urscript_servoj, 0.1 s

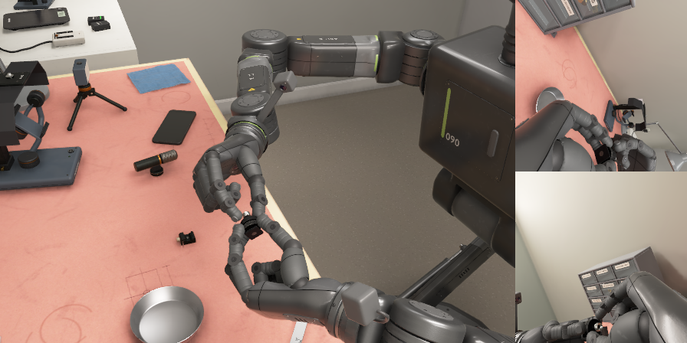R joints 98 29 -87 94 13 -13 137, 590 102 223, 7 95 -30, 91 6 41, 8, tips 15 31 124, 15 64 125, 7 43 74, -10 41 66, -21 39 59. L joints 73 50 -52 89 129 -41 71, 594 129 214, -8 -97 23, -84 19 51, 14, tips 16 -30 124, 24 -59 125, 6 -60 125, -10 -43 56, -22 -42 51. Torso joints 211. Camera 771 526 616, -34 -74 -58, -91 42 0
servoj([1.7090, 0.4995, -1.5205, 1.6462, 0.2197, -0.2299, 2.3980]) # right
rq_move(235) # right
set_thumb([0.015, 0.031, 0.124]) # right
set_index([0.015, 0.064, 0.125]) # right
set_middle([0.007, 0.043, 0.074]) # right
set_ring([-0.010, 0.041, 0.066]) # right
set_little([-0.021, 0.039, 0.059]) # right
servoj([1.2692, 0.8769, -0.9015, 1.5457, 2.2455, -0.7214, 1.2390]) # left
rq_move(217) # left
set_thumb([0.016, -0.030, 0.124]) # left
set_index([0.024, -0.059, 0.125]) # left
set_middle([0.006, -0.060, 0.125]) # left
set_ring([-0.010, -0.043, 0.056]) # left
set_little([-0.022, -0.042, 0.051]) # left
set_torso([0.211])

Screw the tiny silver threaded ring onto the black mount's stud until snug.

servoj([1.4481, 0.4467, -1.2340, 1.5102, -0.1394, 0.0975, 2.1396]) # right
set_index([0.015, 0.063, 0.125]) # right
set_little([-0.021, 0.039, 0.060]) # right
servoj([1.2687, 0.8770, -0.9007, 1.5463, 2.2464, -0.7213, 1.2384]) # left
rq_move(254) # left
set_thumb([0.019, -0.054, 0.115]) # left
set_index([0.021, -0.046, 0.121]) # left
set_middle([0.006, -0.049, 0.119]) # left
set_ring([-0.011, -0.042, 0.056]) # left
